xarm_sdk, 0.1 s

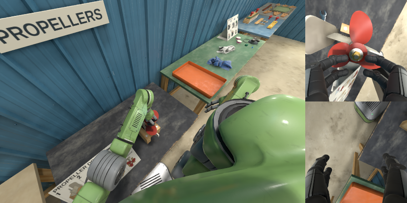R 247 -564 337, 0 0 -100, 67 74 0, 126, tips 18 -74 147, 18 74 147, -18 74 147, -18 -74 147. L 401 -120 286, 0 0 -100, -80 -60 0, 34, tips 19 26 131, 18 -25 131, -18 -25 131, -18 25 130. Base. Camera 99 -32 933, 54 -24 -81, -40 -92 0
right.set_servo_cartesian([246.8, -564.4, 337.5, -179.9, 0.0, 137.7])
right.set_gripper_position(850)
right.move_thumb(18.4, -73.8, 146.7)
right.move_index(18.4, 73.7, 146.7)
right.move_middle(-18.4, 73.7, 146.7)
right.move_ring(-18.4, -73.7, 146.7)
left.set_servo_cartesian([400.6, -120.4, 285.7, 179.9, 0.1, -52.8])
left.set_gripper_position(232)
left.move_thumb(18.7, 25.6, 130.5)
left.move_index(18.4, -24.9, 130.5)
left.move_middle(-18.4, -24.9, 130.7)
left.move_ring(-18.4, 24.5, 130.4)
base.move(0.0, 0.0, 0.0)

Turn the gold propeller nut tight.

right.set_servo_cartesian([246.7, -564.6, 337.4, -179.9, 0.0, 137.7])
left.set_servo_cartesian([401.0, -121.2, 318.1, 179.9, 0.1, -52.8])
left.set_gripper_position(396)
left.move_thumb(18.7, 37.7, 138.2)
left.move_index(18.4, -38.0, 138.4)
left.move_middle(-18.4, -37.8, 138.6)
left.move_ring(-18.4, 37.7, 138.3)
base.move(-0.1, 0.1, 0.0)
